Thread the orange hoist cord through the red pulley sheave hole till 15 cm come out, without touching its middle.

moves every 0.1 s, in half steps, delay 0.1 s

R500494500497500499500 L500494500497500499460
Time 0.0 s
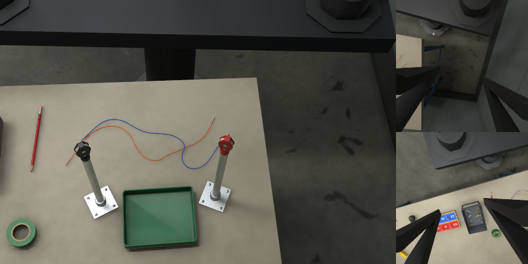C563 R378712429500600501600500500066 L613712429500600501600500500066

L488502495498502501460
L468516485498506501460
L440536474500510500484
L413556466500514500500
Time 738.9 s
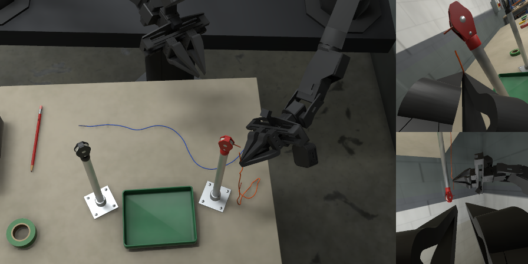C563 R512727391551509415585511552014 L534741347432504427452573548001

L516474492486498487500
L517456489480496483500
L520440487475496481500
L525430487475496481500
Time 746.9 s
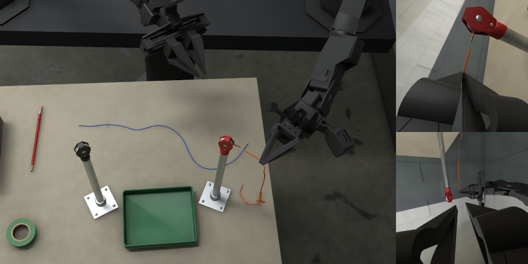C563 R512727391551509415585511552014 L542728342440504420491599512001

hold
hold
hold
hold
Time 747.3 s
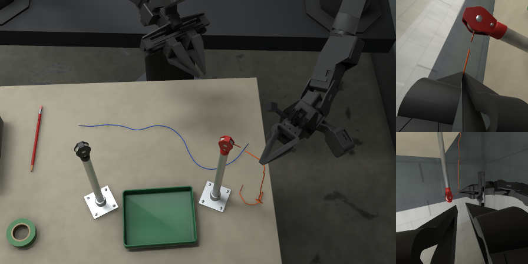C563 R512727391551509415585511552014 L542728342440504420491599512001

hold
hold
hold
hold
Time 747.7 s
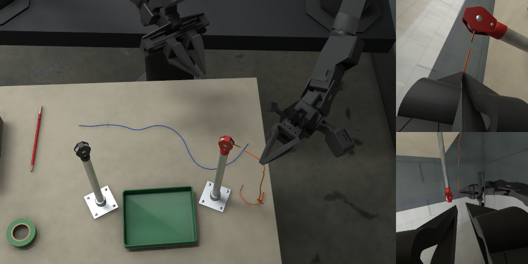C563 R512727391551509415585511552014 L542728342440504420491599512001

hold
hold
hold
hold
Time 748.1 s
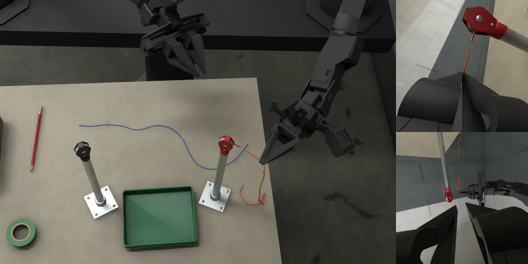C563 R512727391551509415585511552014 L542728342440504420491599512001

hold
hold
hold
hold
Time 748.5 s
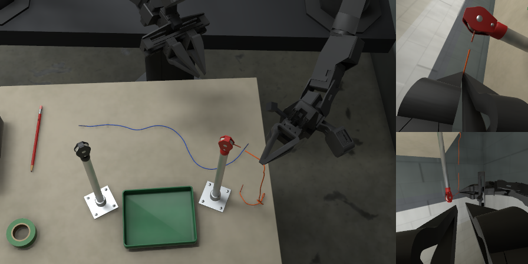C563 R512727391551509415585511552014 L542728342440504420491599512001

hold
hold
hold
L525452492491496500500
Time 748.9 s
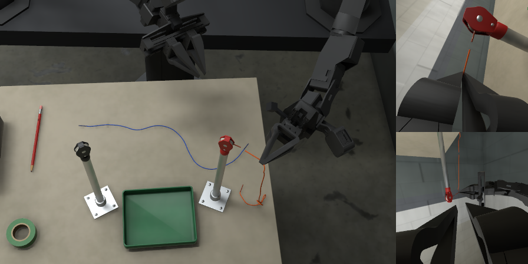C563 R512727391551509415585511552014 L542728342440504420491599512001

L505452502491500500500
L493450508490500498500
L486448512490502498500
L487444514488500499500
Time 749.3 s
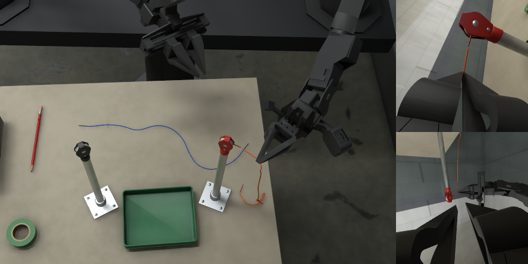C563 R512727391551509415585511552014 L540729343439505421493599512001

L488440513
L491438513487500502500
L493440513
L496442511
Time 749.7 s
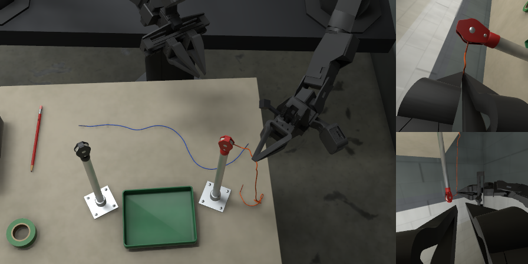C563 R512727391551509415585511552014 L538728344439505421494599510001

hold
hold
hold
hold
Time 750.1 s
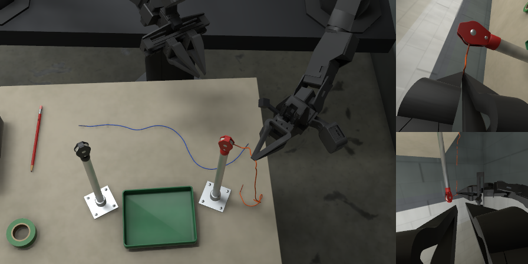C563 R512727391551509415585511552014 L538728344439505421494599510001

hold
L499446507490502503511
hold
hold
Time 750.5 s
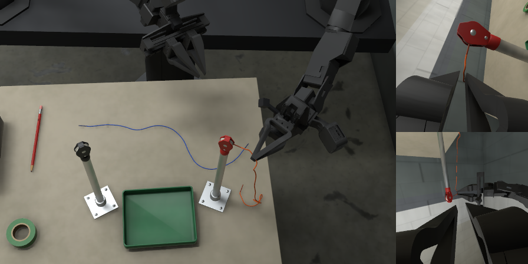C563 R512727391551509415585511552014 L538728344439505421495599511012

hold
L501444506
L502442513
L503438519489500505500
